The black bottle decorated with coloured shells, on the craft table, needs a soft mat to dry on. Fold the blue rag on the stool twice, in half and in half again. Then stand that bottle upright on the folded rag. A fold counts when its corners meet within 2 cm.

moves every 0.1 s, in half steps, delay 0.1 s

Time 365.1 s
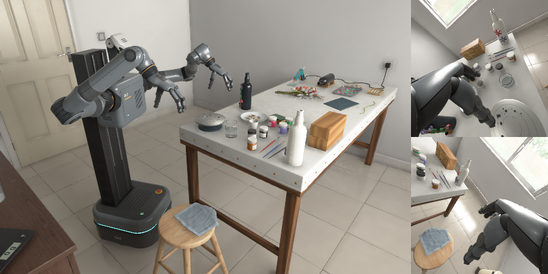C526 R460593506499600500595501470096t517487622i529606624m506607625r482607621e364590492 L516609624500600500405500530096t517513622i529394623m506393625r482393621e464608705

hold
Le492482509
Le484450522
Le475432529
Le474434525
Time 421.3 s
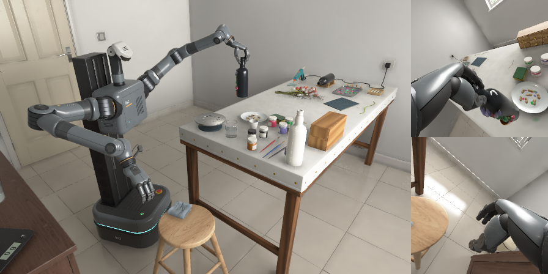C526 R429681480500600501573501432053t517512624i527582625m506582625r484582621e328602505 L552587688512599501401512493019t516469623i525437624m506430625r486439621e446580714

L442498407501518502500
L442498407500520500500e486494509
L440498408500520500500e487490504
L440498410498520501500
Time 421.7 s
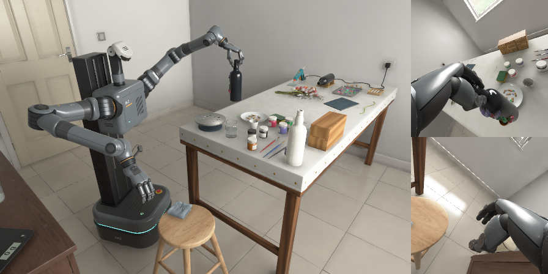C526 R429681480500600501573501432053t517512624i527582625m506582625r484582621e328601505 L540587668512599500401512507019t516469623i525437624m506430625r486439621e442580717

L442496409499520503500
L442496409501520502500
L440498408500520500500
L440496410500520500500
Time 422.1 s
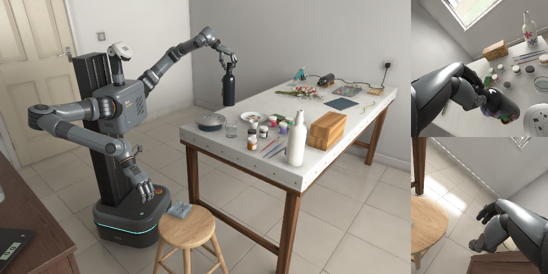C526 R429681480500600501573501432053t517512624i527582625m506582625r484582621e328602505 L528587648511599498403511521019t516469623i525437624m506430625r486439621e442579716

L440496410501520502500e507482481
L442496409501520502500e508480479
L442498409498520501500e511482476
L442498409498520501500e513482473
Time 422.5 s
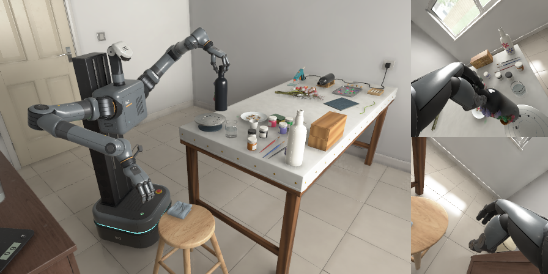C526 R429681480500600501573501432053t517512624i527582625m506582625r484582621e328602505 L515587628511599497407511536019t516469623i525437624m506430625r486439621e443575712

L443498411500520500500e513480467
L443498411500520500500e516480464
L442502409500520500500e517482461
L443510411500520500500e517482459
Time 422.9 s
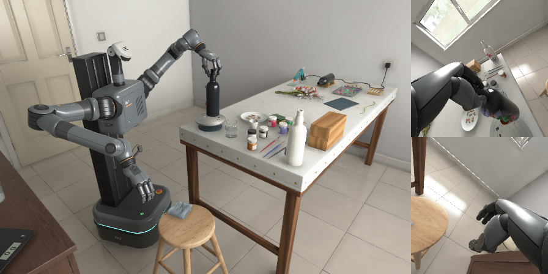C526 R429681480500600501573501432053t517512624i527582625m506582625r484582621e328602505 L505587611510599495413511547019t516469623i525437624m506430625r486439621e446571705

L444518413500520500500e517486459
L444528415498522501500e517490461
L447540418498522501500i499510497m500510496e519494461
L451550423500522500500e521498460
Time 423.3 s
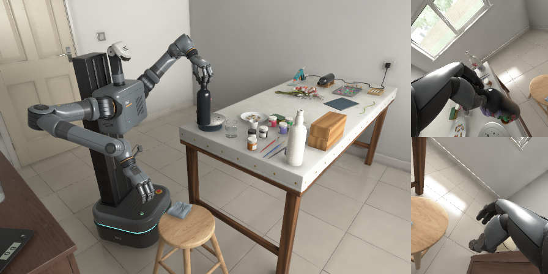C526 R429681480500600501573501432053t517512624i527582625m506582625r484582621e328602505 L491593589509599494422511562019t516469623i525437624m506430625r486439621e450568696

L454558426500522500500e521502460
L456566432498522501500e524508461
L460572437499522503500e524512461
L463576440500522500500
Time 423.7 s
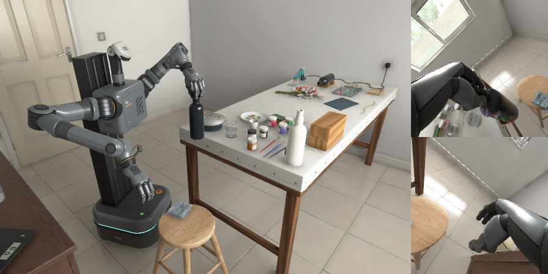C526 R429681480500600501573501432053t517512624i527582625m506582625r484582621e328601505 L481607573507599493434510574019t517469623i525437624m506430625r486439621e455569687

L463578442500520500500
L463580442498520501500
L464580444498522501500e525524452
L464580444500522500500e524526449
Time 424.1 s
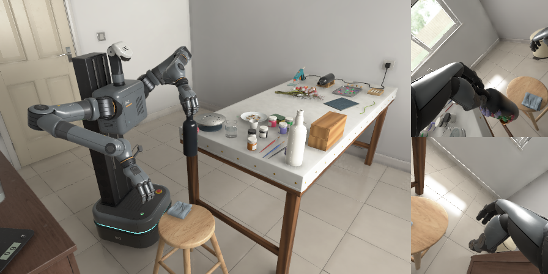C526 R429681480500600501573501432053t517512624i527582625m506582625r484582621e328602505 L474622562506600492444510582019t517469623i525437624m506430625r486439621e461573678

L466578444500520500500e524532442
L466580444498520501500e521536441
L466580444498522501500e519540440
L464580444500522500500e516546438
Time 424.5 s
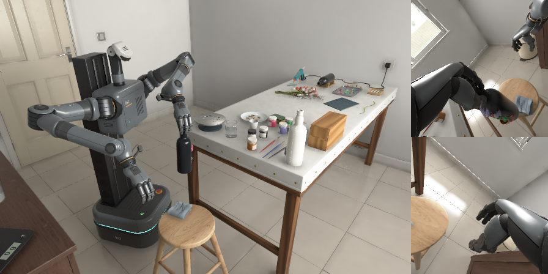C526 R429681480500600501573501432053t517512624i527582625m506582625r484582621e328602505 L465642548504600491460509591019t517469623i525437624m506430625r486439621e466579665

L466580444500520500500e513550435
L469580447498518501500e509548441
L474578456497514499500
L479572467497510499500
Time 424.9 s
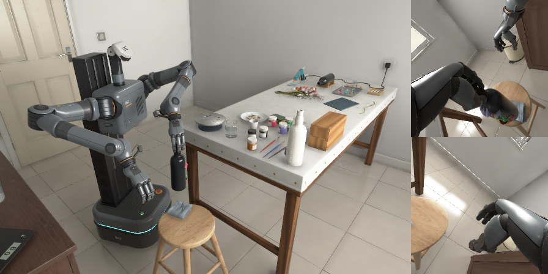C526 R429681480500600501573501432053t517512624i527582625m506582625r484582621e328602505 L458660536502600491474509596019t517469623i525437624m506430625r486439621e469589651

L483566474498506501500
L489562478500504500500
L491560484
L495550489e502540485
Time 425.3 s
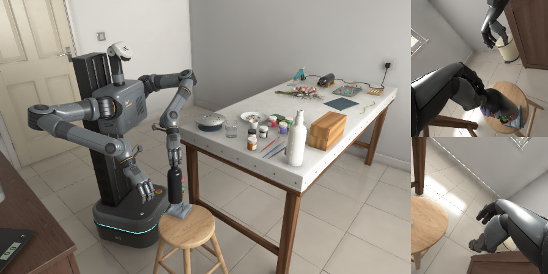C526 R429681480500600501573501432053t517512624i527582625m506582625r484582621e328602505 L454675530502600491479509597019t517469623i525437624m506430625r486439621e469601643

L496532495e499524490
L497514499e498510494
L498504501e499504498
Le500498500
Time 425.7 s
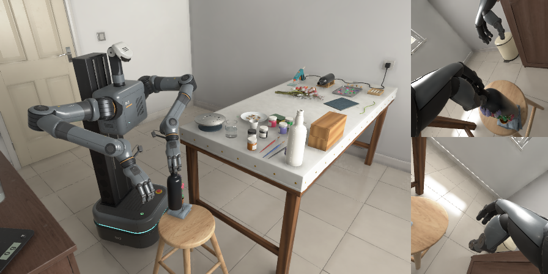C526 R429681480500600501573501432053t517512624i527582625m506582625r484582621e328602505 L454682529502600491478509597018t517469623i525437624m506430625r486439621e469607640

hold
hold
L500498500
L503502501
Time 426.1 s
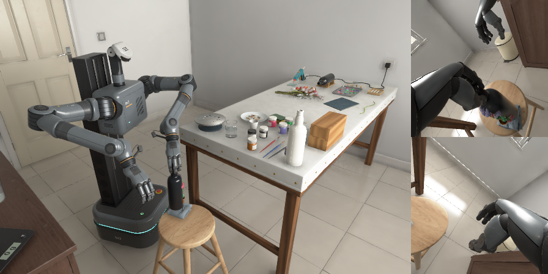C526 R429681480500600501573501432053t517512624i527582625m506582625r484582621e328602505 L454682529502600491478509597018t517469623i525437624m506430625r486439621e469607640

L505506503499500498500i499509497m500510496
L507506502
L507506502
L505506503499500498500
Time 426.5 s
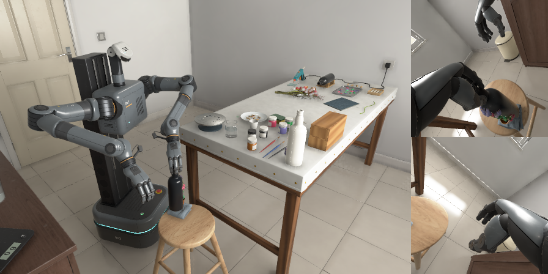C526 R429681480500600501573501432053t517512624i527582625m506582625r484582621e328602505 L455684529502600491478510597019t517469623i525437624m506430624r486439621e470608641

L505506503
L504506501
L503508501
L499508503
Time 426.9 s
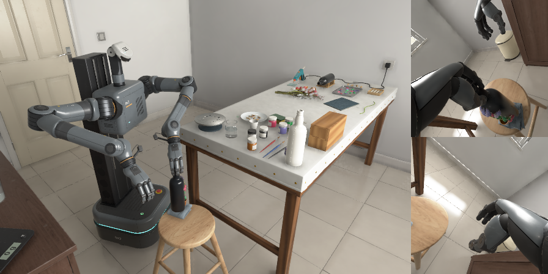C526 R429681480500600501573501432053t517512624i527582625m506582625r484582621e328602505 L456686529503600491478510597019t517469623i525437624m506430624r486439621e470610641

L498508501
L500508500
L500508500
L501508502
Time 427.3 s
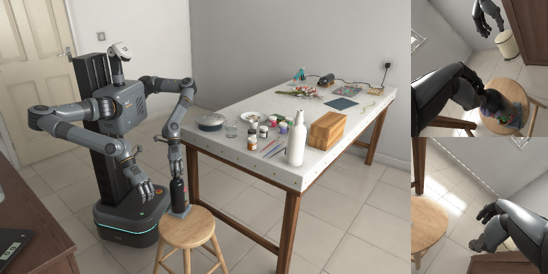C526 R429681480500600501573501432053t517512624i527582625m506582625r484582621e328602505 L456688529503600491478510597019t517469623i525437624m506430624r486439621e470612641

L501508502
L501510502
L500512500
L500498500
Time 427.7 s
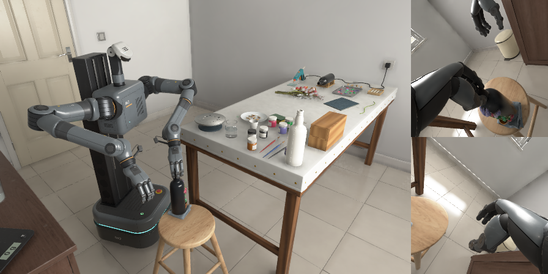C526 R429681480500600501573501432053t517512624i527582625m506582625r484582621e328602505 L456690529503599490478510597019t517469623i525437624m506430624r486439621e470614641

hold
hold
hold
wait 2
Li499508498
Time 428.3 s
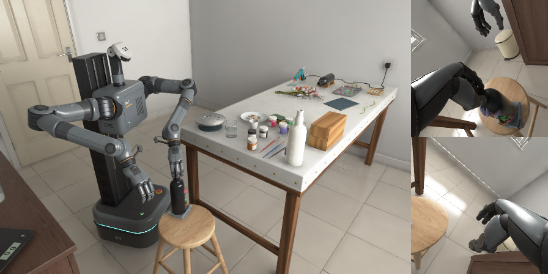C526 R429681480500600501573501432053t517512624i527582625m506582625r484582621e328602505 L456690529503599491478510597019t517469623i525437624m506430624r486439621e470614641

L498502501t501490497i500504499m500505498
Lt500501500i500500499m500500501
Li500499500m500499500r500499500
Lt500501500i500499500m500498500r500498500
Lt500501499i500498500m500498499r500497500
Lt500503500i500497500m500497500r500496500
